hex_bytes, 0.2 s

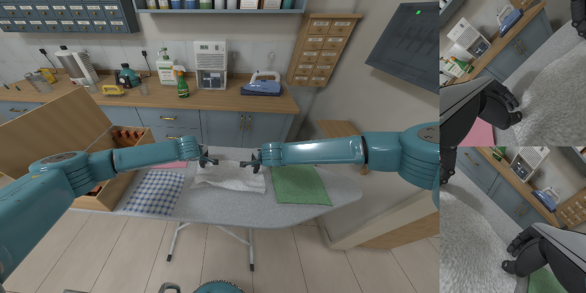R 153 504 403, 0 100 1, 10 -1 100, 19, tips 15 30 124, 21 64 126, 4 64 125. L -72 505 427, 0 100 1, -10 1 -100, 10, tips 16 -36 123, 21 -60 124, 4 -62 124. Base. Head 6 43. Camera 1398, 0 68 73, 100 0 0

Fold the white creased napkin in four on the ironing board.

800800800800800800EC680B8937D78007AA7E68007D97ED800800800800800800E1B80E79D7E77FF82A7F08008117F3800800800800800
